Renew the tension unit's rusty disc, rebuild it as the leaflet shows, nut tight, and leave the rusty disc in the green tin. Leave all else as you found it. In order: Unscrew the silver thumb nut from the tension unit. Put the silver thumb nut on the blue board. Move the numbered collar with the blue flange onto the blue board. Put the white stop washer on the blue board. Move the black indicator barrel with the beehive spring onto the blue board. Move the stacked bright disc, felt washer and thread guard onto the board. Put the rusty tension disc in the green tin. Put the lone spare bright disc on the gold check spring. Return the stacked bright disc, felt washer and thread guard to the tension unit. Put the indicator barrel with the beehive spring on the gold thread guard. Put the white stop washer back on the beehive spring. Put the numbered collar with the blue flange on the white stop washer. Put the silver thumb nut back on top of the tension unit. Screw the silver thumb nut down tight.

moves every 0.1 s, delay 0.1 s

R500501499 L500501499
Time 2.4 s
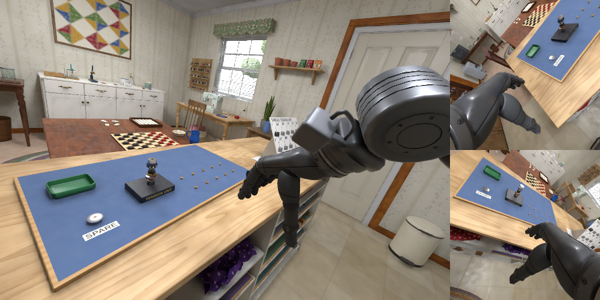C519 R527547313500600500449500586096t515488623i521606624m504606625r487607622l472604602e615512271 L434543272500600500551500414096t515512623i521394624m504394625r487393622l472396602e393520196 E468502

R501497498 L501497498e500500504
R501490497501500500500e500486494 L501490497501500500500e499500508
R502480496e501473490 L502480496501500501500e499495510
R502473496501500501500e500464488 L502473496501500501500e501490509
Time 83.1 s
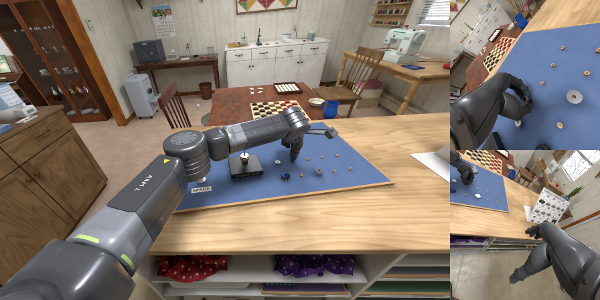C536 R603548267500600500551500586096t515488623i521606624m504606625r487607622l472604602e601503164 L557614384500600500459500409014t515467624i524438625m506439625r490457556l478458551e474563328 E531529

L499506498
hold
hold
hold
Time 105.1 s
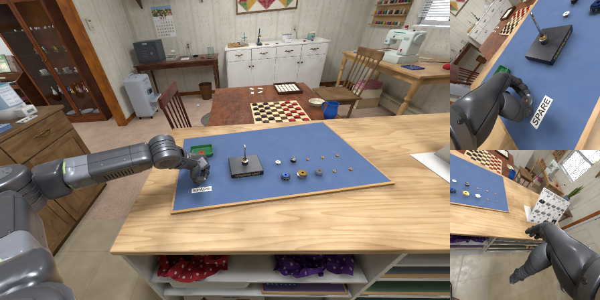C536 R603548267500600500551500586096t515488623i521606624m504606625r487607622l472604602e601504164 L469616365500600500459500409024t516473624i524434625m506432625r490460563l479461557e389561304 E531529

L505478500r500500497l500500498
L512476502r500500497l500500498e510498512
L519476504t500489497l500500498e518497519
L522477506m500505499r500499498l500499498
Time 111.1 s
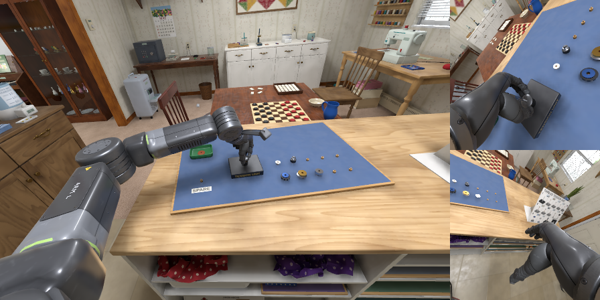C536 R603548267500600500551500586096t515488623i521606624m504606625r487607622l472604602e601503164 L511606380500600500460500408031t514476624i524431626m506429626r490457556l478458551e426563328 E531529

Ll501503503
Lr500502507l500502505
Ll500501503
L500494498r500500503l500500502
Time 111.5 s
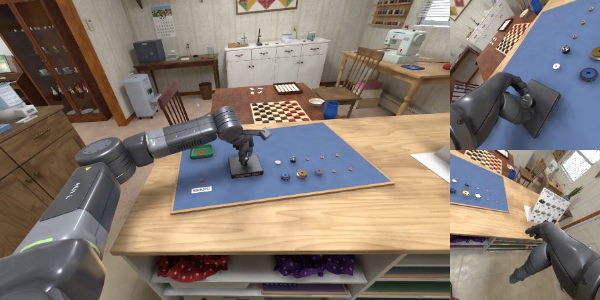C536 R603548267500600500551500586096t515488623i521606624m504606625r487607622l472604602e601503164 L511606380500600500460500408039t514480624i524425626m506425625r490459562l478461556e426563328 E531529

L500484498r500500502l501500502
L500470499r500500502e507487503
L500459498l500500502e508482503
L506455496r500500502l500500502e513481504
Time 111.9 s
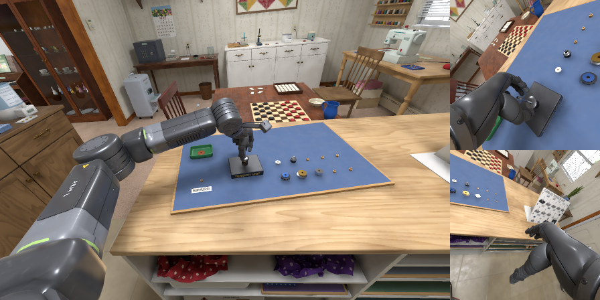C536 R603548267500600500551500586096t515488623i521606624m504606625r487607622l472604602e601503164 L511596380500600500460500408040t514480624i524425626m506425625r490459565l479461558e426559328 E531529

L517458493
L531474489
L545493485
L552512482i500501500
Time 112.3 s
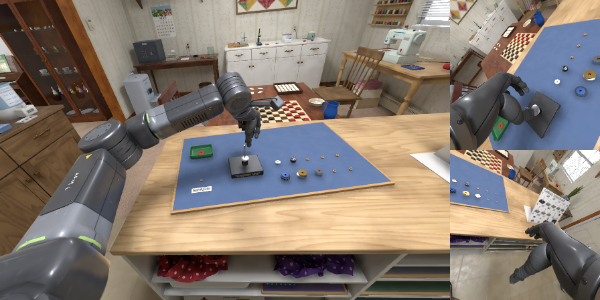C536 R603548267500600500551500586096t515488623i521606624m504606625r487607622l472604602e601503164 L521585377500600500460500408040t514480624i524425626m506425625r490459566l479461560e436554330 E531529

L552525482e546508505
L550531482500501500500e546511503
L548534483e544513500
L547535483e545516498
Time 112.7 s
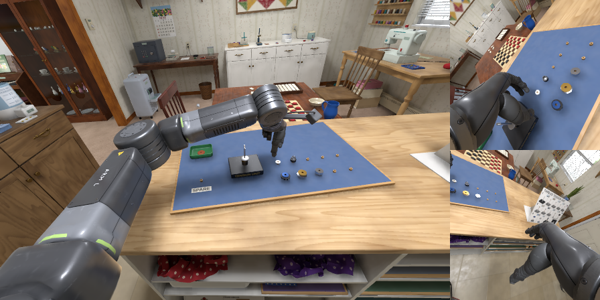C536 R603548267500600500551500586096t515488623i521606624m504606625r487607622l472604602e601503164 L541595370500600499460499409039t514480624i524426626m506425625r490459566l479461560e453557331 E531529

L547535484e546516495
L542531485m500501500
L533523488
L520515491
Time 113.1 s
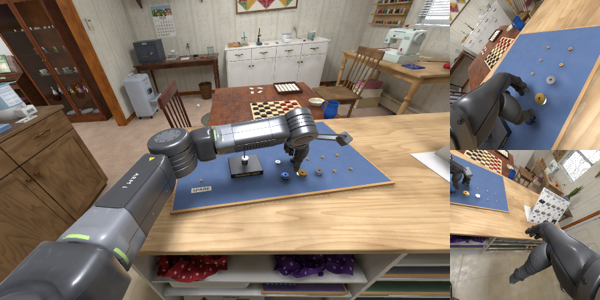C536 R603548267500600500551500586096t515488623i521606624m504606625r487607622l472604602e601503164 L557607365500600500459499409039t514480624i524426626m506426625r490459566l479461560e468562330 E531529

L509507495
hold
hold
hold
hold
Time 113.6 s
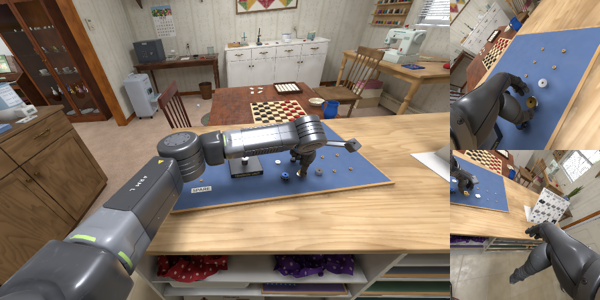C536 R603548267500600500551500586096t515488623i521606624m504606625r487607622l472604602e601503164 L559609364500600500460500409039t514480624i524426626m506426625r490459566l479461560e470563329 E531529

L500507498
L500513498
L500518498
L500516498t501498501i500504500m500503500
L500512498t501496501i500506500m500505500
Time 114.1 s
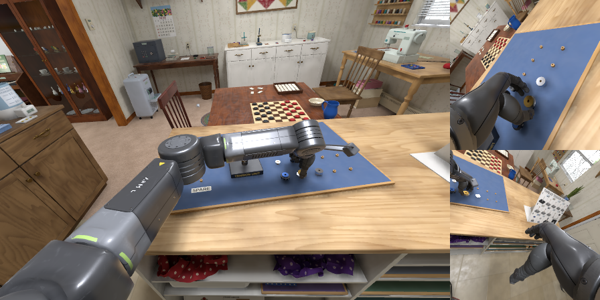C536 R603548267500600500551500586096t515488623i521606624m504606625r487607622l472604602e601503164 L559614364500600500459500409039t514480624i524426626m506426625r490459566l479461560e470566329 E531529

L500506498t500495500i500506500m500505500
Lt500494500i500506500m500505500
Lt500497499i500502499m500501499
Lt501493499i499503499m500503499r500500498l500500499
